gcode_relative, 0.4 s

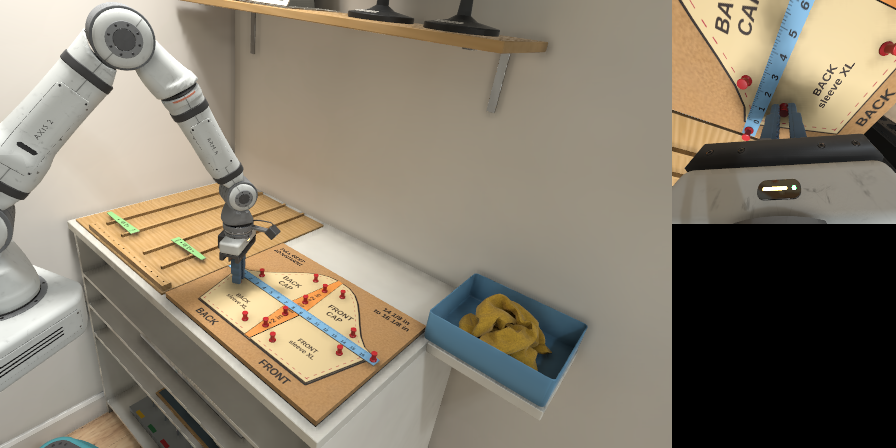R 424 -294 37, 0 -1 -100, -98 -18 0, 12. Base. Camera -355 -787 665, 85 28 -45, 36 -93 10

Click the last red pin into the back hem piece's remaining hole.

G91 G1 X-0.2 Y-0.8 Z3.6 A0.0 B0.0 C0.0 S23.7
